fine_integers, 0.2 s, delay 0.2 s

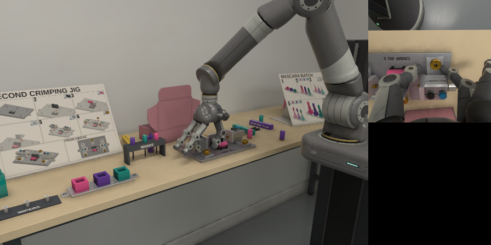R 357 -352 896, 0 0 -100, 100 -7 0, 42, tips 0 -29 176, 30 125 157, 0 36 179, -30 124 157. Base. Camera 1049 452 1283, -56 -78 -27, -81 58 0
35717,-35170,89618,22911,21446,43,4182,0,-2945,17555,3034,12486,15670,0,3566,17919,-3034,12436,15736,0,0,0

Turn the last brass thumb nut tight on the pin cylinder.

39164,-32470,89514,22993,21421,16,3363,0,-2918,17538,3034,12420,15646,0,2701,17821,-3034,12393,15792,-31,0,-25
